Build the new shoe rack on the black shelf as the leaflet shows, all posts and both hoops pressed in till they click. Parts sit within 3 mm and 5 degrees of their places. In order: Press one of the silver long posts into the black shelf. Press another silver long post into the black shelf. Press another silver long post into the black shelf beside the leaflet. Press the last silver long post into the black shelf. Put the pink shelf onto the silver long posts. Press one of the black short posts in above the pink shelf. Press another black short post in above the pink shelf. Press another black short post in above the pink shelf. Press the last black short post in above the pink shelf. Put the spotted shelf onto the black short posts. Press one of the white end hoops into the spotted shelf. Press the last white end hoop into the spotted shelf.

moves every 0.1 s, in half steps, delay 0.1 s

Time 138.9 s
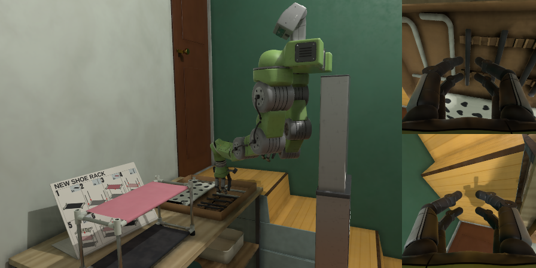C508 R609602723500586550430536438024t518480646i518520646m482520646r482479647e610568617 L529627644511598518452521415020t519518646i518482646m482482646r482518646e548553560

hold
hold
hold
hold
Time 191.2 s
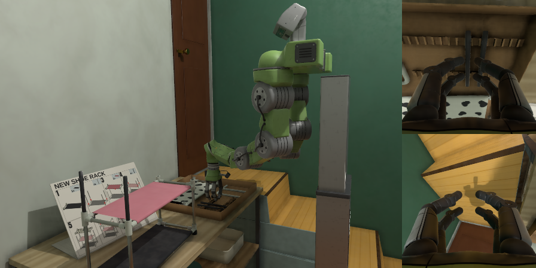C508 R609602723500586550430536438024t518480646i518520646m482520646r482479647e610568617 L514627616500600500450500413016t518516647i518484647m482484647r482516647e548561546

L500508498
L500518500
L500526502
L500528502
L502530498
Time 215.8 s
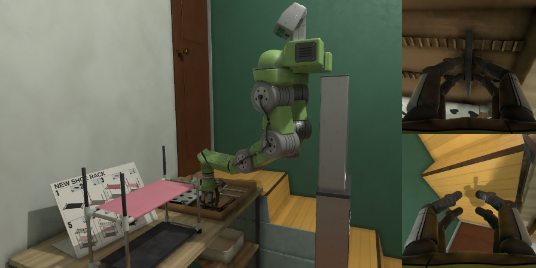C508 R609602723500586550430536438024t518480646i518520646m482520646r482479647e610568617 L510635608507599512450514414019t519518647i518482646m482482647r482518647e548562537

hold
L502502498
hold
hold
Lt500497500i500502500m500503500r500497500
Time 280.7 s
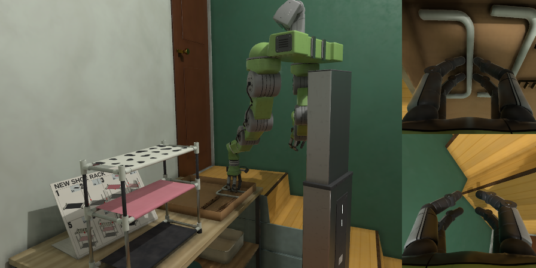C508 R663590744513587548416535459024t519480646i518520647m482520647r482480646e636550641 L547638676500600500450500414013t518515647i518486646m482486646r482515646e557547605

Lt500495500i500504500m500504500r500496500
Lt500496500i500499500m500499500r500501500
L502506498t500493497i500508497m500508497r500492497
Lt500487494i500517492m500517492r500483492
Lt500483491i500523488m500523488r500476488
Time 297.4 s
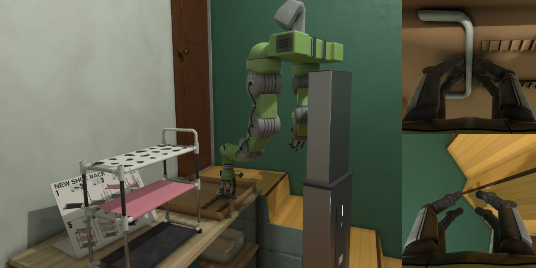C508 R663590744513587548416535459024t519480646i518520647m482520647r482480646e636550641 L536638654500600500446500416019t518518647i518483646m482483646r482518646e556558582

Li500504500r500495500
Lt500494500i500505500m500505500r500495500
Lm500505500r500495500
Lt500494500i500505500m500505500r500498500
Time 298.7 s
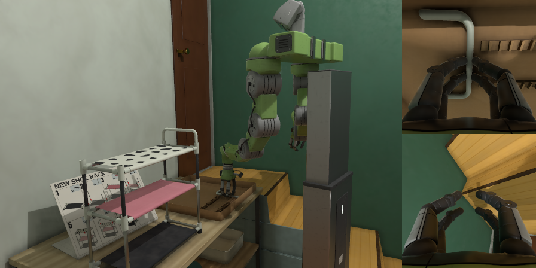C508 R663590744513587548416535459024t519480646i518520647m482520647r482480646e636550641 L536638654500600500446500416006t518512646i518490646m482489646r482512646e556558582

L500468496
L500478496
L500490498
hold
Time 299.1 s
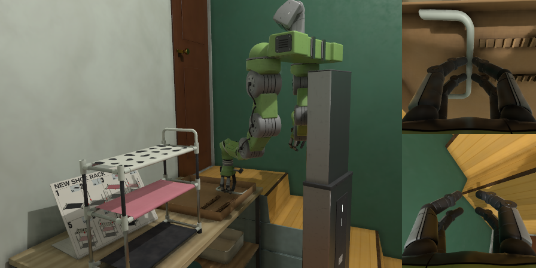C508 R663590744513587548416535459024t519480646i518520647m482520647r482480646e636550641 L536632654500600500446500416006t518512646i518490646m482489646r482512646e557557580

hold
hold
L500488496
L500472496
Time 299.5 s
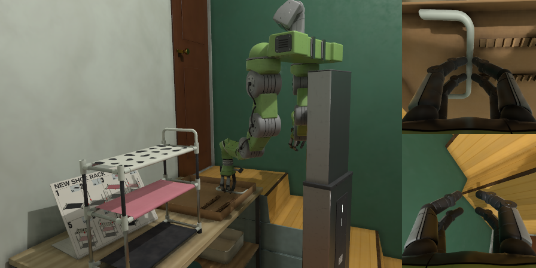C508 R662590744513587548416535459024t519480646i518520647m482520647r482480646e636550641 L536631655500600500446500416006t518512646i518490646m482489646r482512646e556557581

L500450498500498500500
L498432502502496498500
L496420504506490496500
L492418508510484494500
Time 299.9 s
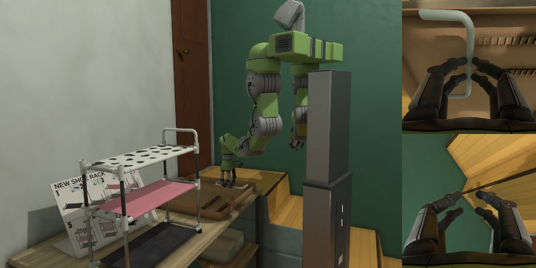C508 R663590744513587548416535459024t519480646i518520647m482520647r482480646e636550641 L536622655501600501448501415006t518512646i518490646m482489646r482512646e557555580

L490424512512476490500
L490432516516472488500e492490498
L488436518518470488500e492492496
L486436518518468488500e492492496
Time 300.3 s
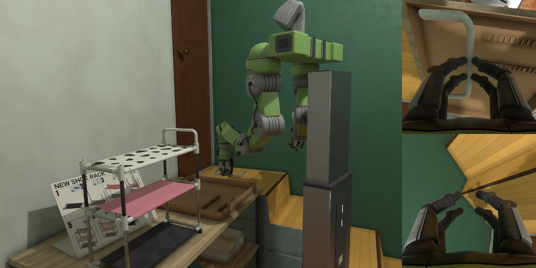C508 R663590744513587548416535459024t519480646i518520647m482520647r482480646e636550641 L534606658506599511462512408006t518512646i518490646m482489646r482512646e556552578

L486436516516468486500
L486440514514470484500
L484442512512470484500
L484442512512468482500
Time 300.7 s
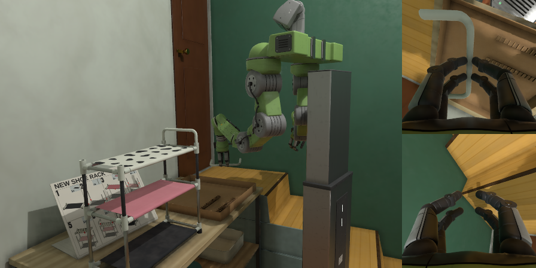C508 R663590744513587548416535459024t519480646i518520647m482520647r482480646e636550641 L532593662511596524485526405006t518512646i518490646m482489646r482512646e554550577

L484442510512468480500
L482444510512470480500
L482444508510470480500
L482442508510470480500
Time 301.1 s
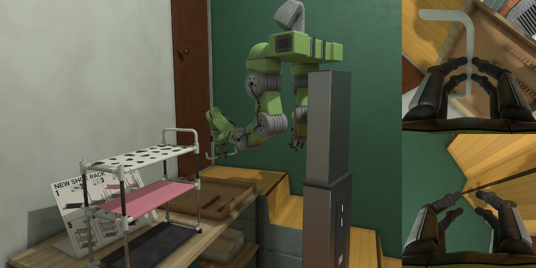C508 R663590744513587548416535459024t519480646i518520647m482520647r482480646e636550641 L528581665517592536511534407006t518512646i518490646m482489646r482512646e552546577

L480440506510470478500
L478442506508472476500
L478442504508472476500
L478442502506472476500
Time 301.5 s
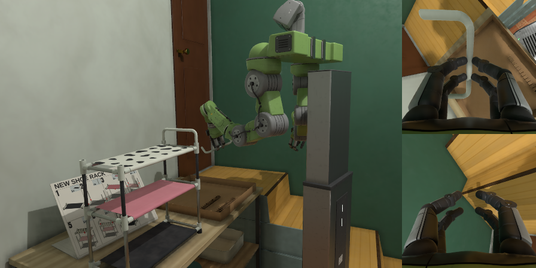C508 R663590744513587548416535459024t519480646i518520647m482520647r482480646e636550641 L524569667523586546537536414006t518512646i518490646m482489646r482512646e549542577

L478442500506472474500
L478442498506474474500
L476442496506474474500
L476444496504474472500
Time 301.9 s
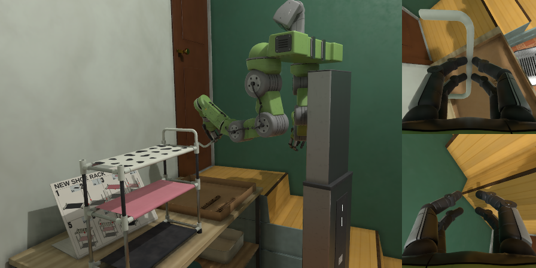C508 R663590744513587548416535459024t519480646i518520647m482520647r482480646e636550641 L520557669528579555559531425006t518512646i518490646m482489646r482512646e545537577

L476444494504474472500
L476444492504476472500
L474444492503478470500e478482500
Re500498500 L474446490503478470500e474492506
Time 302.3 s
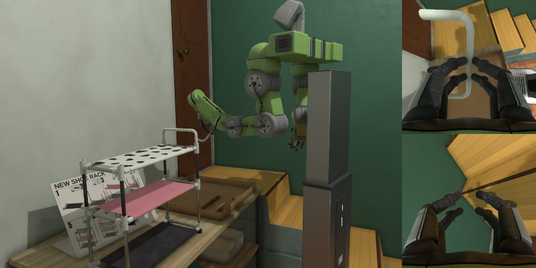C508 R662590744513587548416535459024t519480646i518520647m482520647r482480646e636550641 L515545668532571562577519439006t518512646i518490646m482489646r482512646e542532577

L474448488501478470500e476490502
L474448486501478470500e476484498
L474446484501480468500e474486500
L474450482501480468500
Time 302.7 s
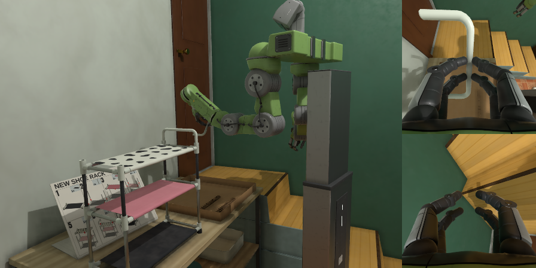C508 R662590744513587548416535459024t519480646i518520647m482520647r482480646e636549641 L509533666536563568588501452006t518512646i518490646m482489646r482512646e537529577

L472448482501480468500
L472450480499482466500e476482496
L474452478499484466500e474488498
L474452478499484466500e474488496
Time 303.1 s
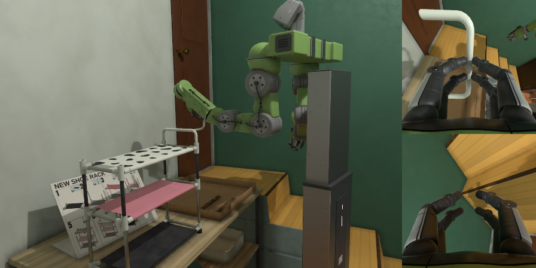C508 R663590744513587548416535459024t519480646i518520647m482520647r482480646e636549641 L504523663541555573591479465006t518512646i518490646m482489646r482512646e532525576

L472454476499484466500e474486494
L472456474497484466500e474488494
Re500502500 L472456472497486466500e478482492
L472456472497488466500
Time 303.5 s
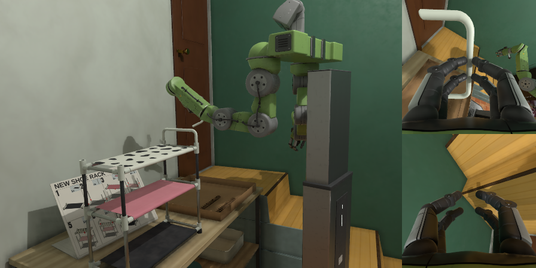C508 R662590744513587548416535459024t519480646i518520647m482520647r482480646e636549641 L498513659544545577586455477006t518512646i518490646m482489646r482512646e527523575

L473458470497488464500
L473458470497488464500e478486488
L473460468497488464500e474494490
L473462468497490464500
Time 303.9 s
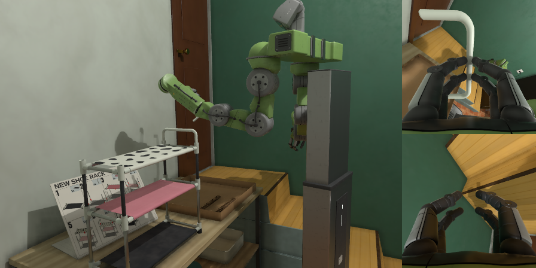C508 R662590744513587548416535459024t519480646i518520647m482520647r482480646e636549641 L492504653548536580574434486006t518512646i518490646m482489646r482512646e523518573

L471462465497490464500
L471462463497492464500
L473466464497492464500
L471468463497494464500
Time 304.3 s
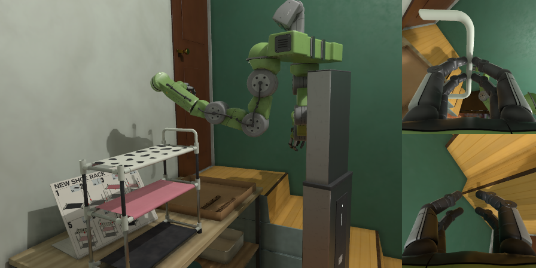C508 R662590744513587548416535459024t519480646i518520647m482520647r482480646e636550641 L485496647550525583554416493006t518512646i518490646m482489646r482512646e518515570

L469472463497494462500
L467476465497494462500
L467482465497496462500
L467484463497496464500
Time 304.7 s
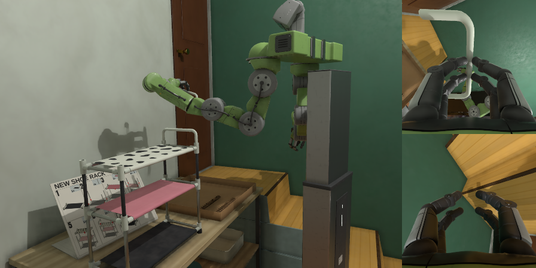C508 R662590744513587548416535459024t519480646i518520647m482520647r482480646e636550641 L479490639552514584530405497006t518512646i518490646m482489646r482512646e514511567

L471486467497496468500
L474488472496498472500
L482490480498498478500
L490492488498498488500
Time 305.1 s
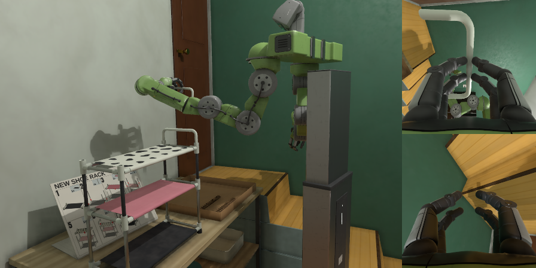C508 R662590744513587548416535459024t519480646i518520647m482520647r482480646e636550641 L472487633552504585506400501006t518512646i518490646m482489646r482512646e511509564

L498496494500500494500e494506500
L502498496500500498500
L502498498
hold
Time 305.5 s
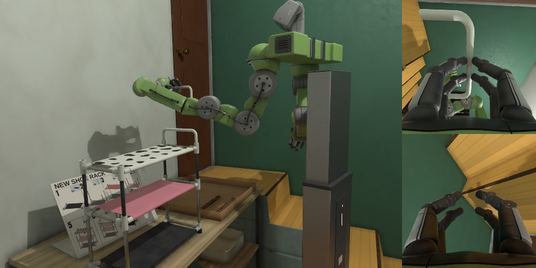C508 R662590744513587548416535459024t519480646i518520647m482520647r482480646e636551641 L470486631552501586499400501006t518512646i518490646m482489646r482512646e510509563

hold
B499503500
B496508500
B493515500
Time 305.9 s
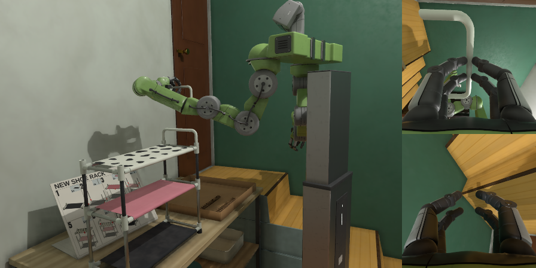C508 R662590744513587548416535459024t519480646i518520647m482520647r482480646e636550641 L470486631552501586500400502006t518512646i518490646m482489646r482512646e509509563

B489521500
B487527500
B484533500
B481539500
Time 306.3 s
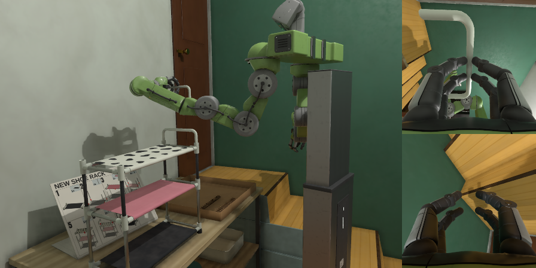C508 R660590736513587548416535459024t519480646i518520647m482520647r482480646e633550632 L468486623552501586500400502006t518512646i518490646m482489646r482512646e507509554

B478544500
B476548500
B475552500
B473556501
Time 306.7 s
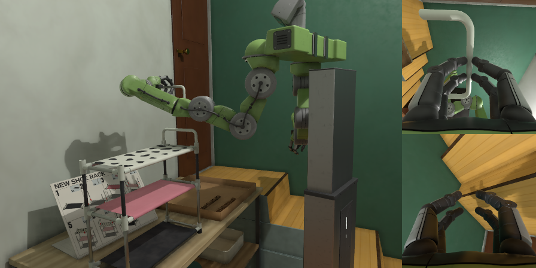C508 R654590716513587548416535459024t519480646i518520647m482520647r482480646e627550613 L462486604552501586500400502006t518512646i518490646m482489646r482512646e501509535

B471560501
B469562500
B468564500
B468566500
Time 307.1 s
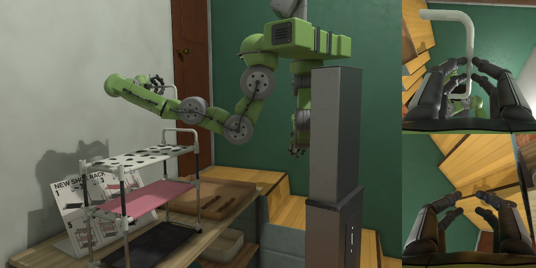C508 R646590690513587548416535459024t519480646i518520647m482520647r482480646e619550587 L454486577552501586500400502006t518512646i518490646m482489646r482512646e493509509

Lt500485493i500522488 B467568500
B467568500
B467568501
B467567501
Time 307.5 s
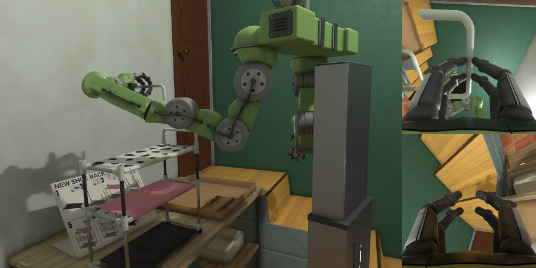C508 R637590660513587548416535459024t519480646i518520647m482520647r482480646e610550556 L445486547552501586500400502006t518512646i518490646m482489646r482512646e484509479

B468566500
B469564500
B470561500
B471558500
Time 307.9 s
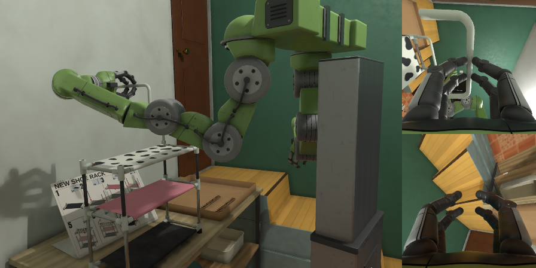C508 R627590630513587548416535459024t519480646i518520647m482520647r482480646e601550527 L435486517551501586500400501006t518512646i518490646m482489646r482512646e475509449

B473556500
B475552500
B477546500
B479541500
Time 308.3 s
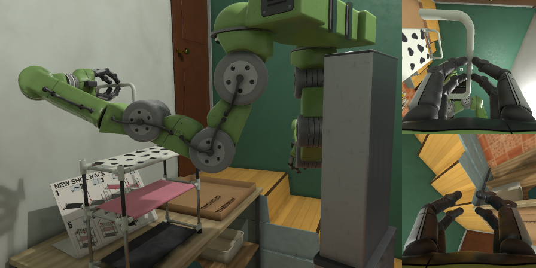C508 R620589605513587548416535459024t519480646i518520647m482520647r482480646e594550502 L428486492551501586500400501006t518512646i518490646m482489646r482512646e468509424

B482537501
B485531501
B488525500
B491519500
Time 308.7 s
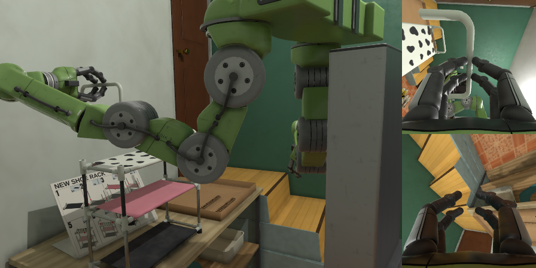C508 R615589588512587548416535459024t519480646i518520647m482520647r482480646e589550485 L423486474551501586500400501006t518512646i518490646m482489646r482512646e463509407

B494513500
B497507500
hold
hold
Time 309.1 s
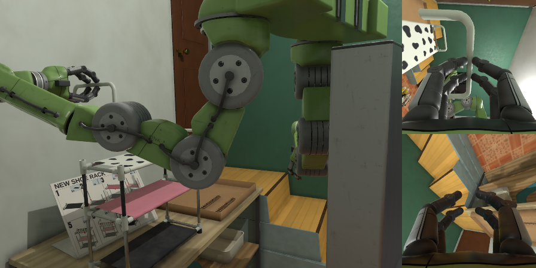C508 R613589581513587548416535459024t519480646i518520647m482520647r482480646e587550479 L421486468551501586500400501006t518512646i518490646m482489646r482512646e461509401

hold
hold
hold
hold
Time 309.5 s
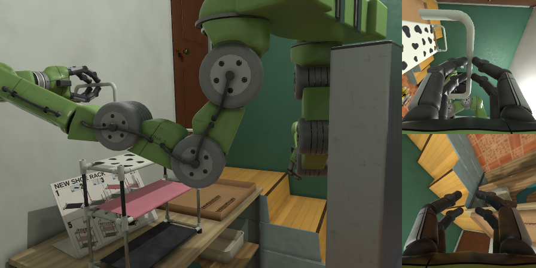C508 R613590582512587548416535459024t519480646i518520647m482520647r482480646e587550479 L421486469551501586500400502006t518512646i518490646m482489646r482512646e461509401

hold
hold
hold
Re500488498 L502500500
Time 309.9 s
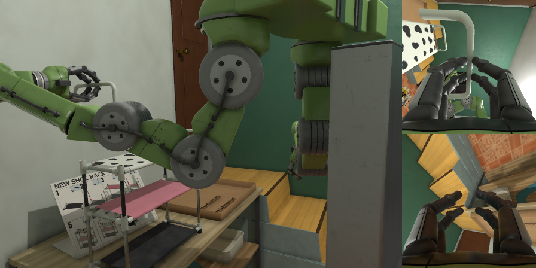C508 R613590582512587548416535459024t519480646i518520647m482520647r482480646e587550479 L421486468551501586500400501006t518512646i518490646m482489646r482512646e461509400

L504510500
L504524498
L502550500
L502570502
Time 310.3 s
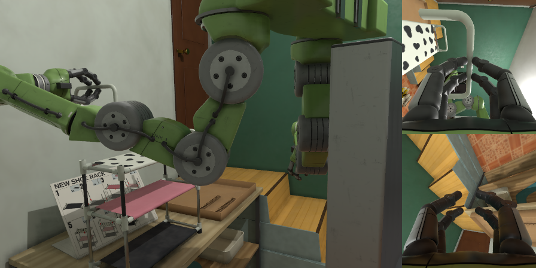C508 R613590582512587548416535459024t519480646i518520647m482520647r482480646e587549478 L421488469551501586500400501006t518512646i518490646m482489646r482512646e462509400

L502592506500502500500
L502600506
L502592504
L504576500
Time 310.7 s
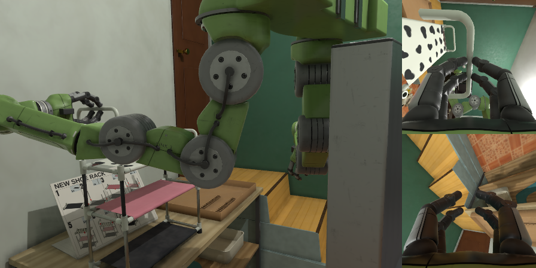C508 R613590582512587548416535459024t519480646i518520647m482520647r482480646e587549478 L421506470552501585500400501006t518512646i518490646m482489646r482512646e463517401

L504550500
L502528498
L502510498
hold
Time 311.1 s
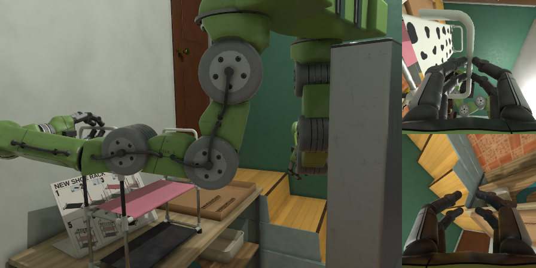C508 R613590582512587548416535459024t519480646i518520647m482520647r482480646e587549478 L421518470552501585500400501006t518512646i518490646m482489646r482512646e464521401

hold
hold
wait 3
L502496498
hold
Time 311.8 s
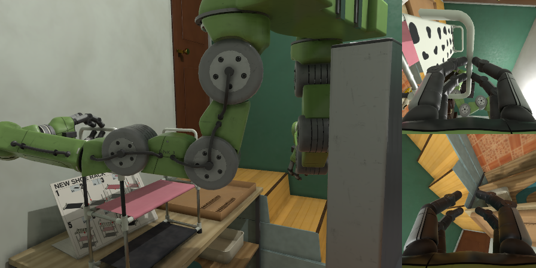C508 R613590582512587548416535459024t519480646i518520647m482520647r482480646e587549478 L421519470552501585500400501006t518512646i518490646m482489646r482512646e464522401

hold
hold
L502506498
L502516496502500500500
L502524496
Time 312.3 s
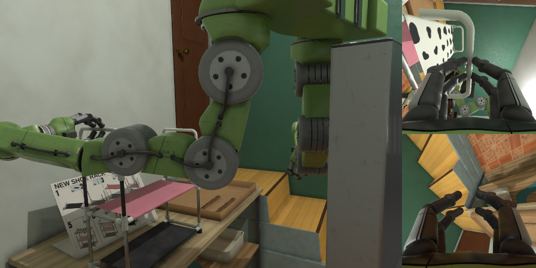C508 R613590582512587548416535459024t519480646i518520647m482520647r482480646e587549478 L421519470552501585500400501006t518512646i518490646m482489646r482512646e464522401

L502528494502500498500
L502524496
L502520496
L502514498
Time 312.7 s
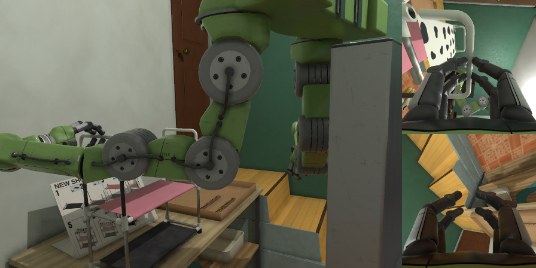C508 R613590582512587548416535459024t519480646i518520647m482520647r482480646e587549478 L421525470552499585499400500006t518512646i518490646m482489646r482512646e464524400

L502512498
L502512498
L502514498
L502514498
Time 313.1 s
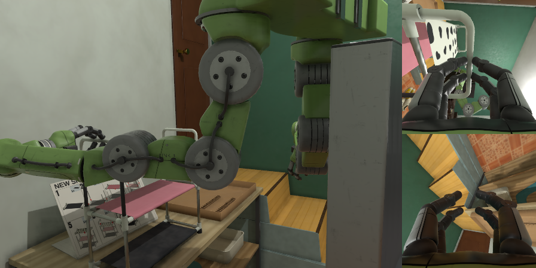C508 R613590582512587548416535459024t519480646i518520647m482520647r482480646e587549478 L421528470552499585499400500006t518512646i518490646m482489646r482512646e464525400

L502510498
L502506498
hold
hold
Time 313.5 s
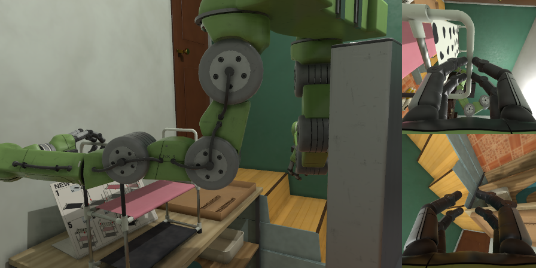C508 R613590582512587548416535459024t519480646i518520647m482520647r482480646e587549478 L421530470552499585499400500006t518512646i518490646m482489646r482512646e464526400

hold
L502504498t500476487i500533479m500533479r500465478
L502510498t500467478i500544465m500544465r500454464
L502518498t500466478i500545464m500545464r500454463
L502524498
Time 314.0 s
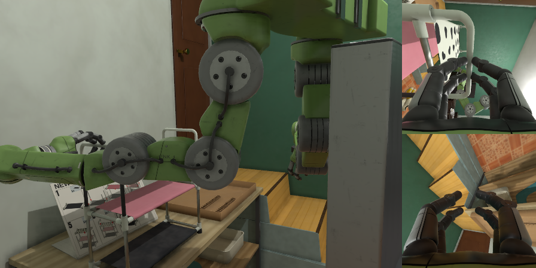C508 R613590582512587548416535459024t519480646i518520647m482520647r482480646e587549478 L421531470552500585499400500005t518511646i518490645m482490645r482511646e464526400

Re500498500 L502532498e500520500
Re500496500 L502542498t500466478i500544465m500544466e500526500
L502546500t500464476m500543465r500453464
L500546500
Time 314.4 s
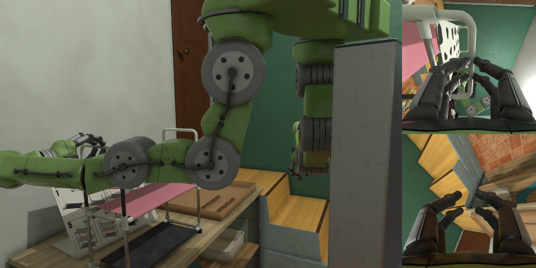C508 R614590582512587548416535459024t519480646i518520647m482520647r482480646e587548478 L421533470552498586499400498005t519515647i518494644m482495644r482515646e463528401

L500536500
L500524500
L500510500
L500496500
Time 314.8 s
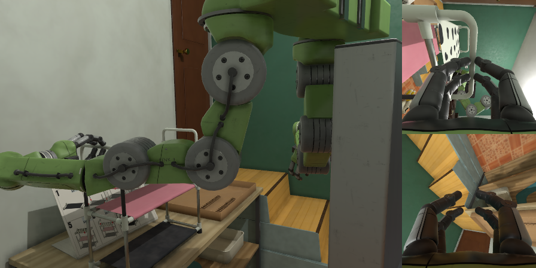C508 R613590582512587548416535459024t519480646i518520647m482520647r482480646e587548478 L421533470552497586499400498005t519516647i518496644m482496644r482516646e463529401

L502488498
L502484498
L502486498t500464477i500542464m500543464r500453465
hold
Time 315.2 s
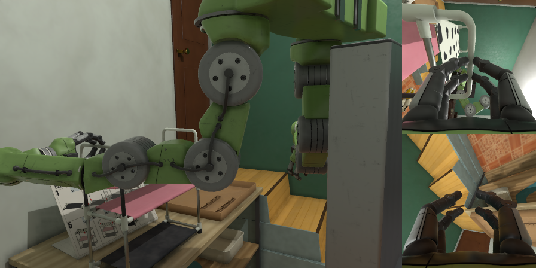C508 R613590582513587548416535459024t519480646i518520647m482520647r482480646e587548478 L421532470552499585499400500005t519513646i518492645m482492645r482513646e464528400

hold
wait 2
L502498498
L502502498
L502508496
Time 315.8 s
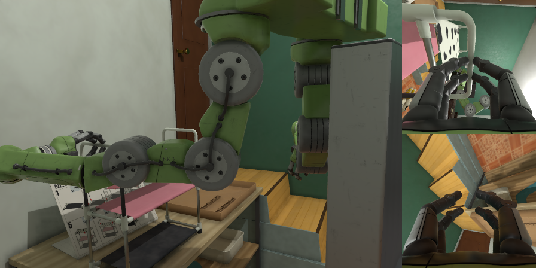C508 R613590582512587548416535459024t519480646i518520647m482520647r482480646e587548478 L421531470552499585499400500005t519513646i518493645m482492645r482513646e464528400

L502510496t500481491i500526485m500526485r500473486
L502506498t500501500i500501500m500501500r500499500
Li500499500m500499500r500501500
Lt500501500i500499500m500499500r500501500
